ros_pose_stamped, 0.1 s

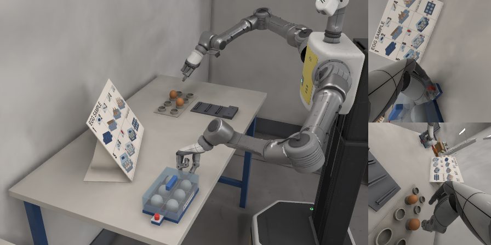R 677 -314 154, 44 -10 -89, 29 96 4, 30, tips 13 19 134, 16 83 135, 7 47 80, -11 43 71. L 616 395 32, 12 37 -92, -95 32 0, 3, tips 16 -36 134, 19 -63 135, 7 -49 67, -11 -47 60. Base. Camera 507 1605 936, 8 -87 -48, -100 -10 1
right_pose: {position: {x: 0.6766, y: -0.3135, z: 0.1538}, orientation: {x: 0.148, y: 0.962, z: -0.017, w: 0.229}}
right_gripper: {position: 0.0299}
right_thumb: {thumb_x: 0.0134, thumb_y: 0.0187, thumb_z: 0.1336}
right_index: {index_x: 0.0159, index_y: 0.0825, index_z: 0.1352}
right_middle: {middle_x: 0.0069, middle_y: 0.0471, middle_z: 0.0802}
right_ring: {ring_x: -0.0108, ring_y: 0.0431, ring_z: 0.0711}
left_pose: {position: {x: 0.6157, y: 0.3954, z: 0.0324}, orientation: {x: -0.573, y: 0.795, z: 0.115, w: 0.161}}
left_gripper: {position: 0.0034}
left_thumb: {thumb_x: 0.0162, thumb_y: -0.0363, thumb_z: 0.1340}
left_index: {index_x: 0.0186, index_y: -0.0628, index_z: 0.1348}
left_middle: {middle_x: 0.0071, middle_y: -0.0489, middle_z: 0.0674}
left_ring: {ring_x: -0.0109, ring_y: -0.0470, ring_z: 0.0601}
base: {forward: 0.0000, left: 0.0000, turn_left: 0.000}

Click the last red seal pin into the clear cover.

right_pose: {position: {x: 0.6777, y: -0.3129, z: 0.1532}, orientation: {x: 0.148, y: 0.962, z: -0.018, w: 0.229}}
right_gripper: {position: 0.0301}
right_thumb: {thumb_x: 0.0137, thumb_y: 0.0186, thumb_z: 0.1336}
right_index: {index_x: 0.0158, index_y: 0.0824, index_z: 0.1352}
right_middle: {middle_x: 0.0069, middle_y: 0.0472, middle_z: 0.0804}
right_ring: {ring_x: -0.0109, ring_y: 0.0431, ring_z: 0.0712}
left_pose: {position: {x: 0.6143, y: 0.3964, z: 0.0238}, orientation: {x: -0.573, y: 0.796, z: 0.119, w: 0.157}}
left_gripper: {position: 0.0000}
left_thumb: {thumb_x: 0.0202, thumb_y: -0.0708, thumb_z: 0.1185}
left_index: {index_x: 0.0232, index_y: -0.0310, index_z: 0.1189}
left_middle: {middle_x: 0.0071, middle_y: -0.0490, middle_z: 0.0673}
left_ring: {ring_x: -0.0109, ring_y: -0.0470, ring_z: 0.0602}
base: {forward: -0.0001, left: -0.0001, turn_left: 0.000}
